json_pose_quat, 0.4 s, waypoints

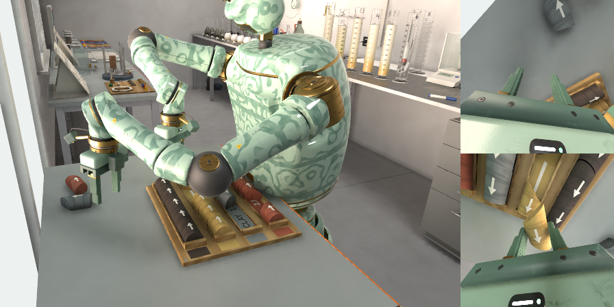R 388 -44 83, 0 0 -100, 79 62 0, 41. L 590 71 81, 6 -6 -100, -74 -67 0, 56. Base. Camera 633 920 526, -37 -84 -39, -92 39 2
{"right": {"position": [0.388, -0.044, 0.083], "rotation": [0.003, 0.437, 0.900, -0.001], "gripper": 0.041}, "left": {"position": [0.590, 0.071, 0.081], "rotation": [0.016, 0.913, -0.407, 0.037], "gripper": 0.056}, "base": [0.000, 0.000, 0.000]}

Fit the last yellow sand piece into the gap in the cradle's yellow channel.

{"right": {"position": [0.367, 0.027, 0.077], "rotation": [0.003, 0.658, 0.753, 0.001], "gripper": 0.033}, "left": {"position": [0.598, 0.039, 0.081], "rotation": [0.005, 0.990, -0.106, 0.094]}}
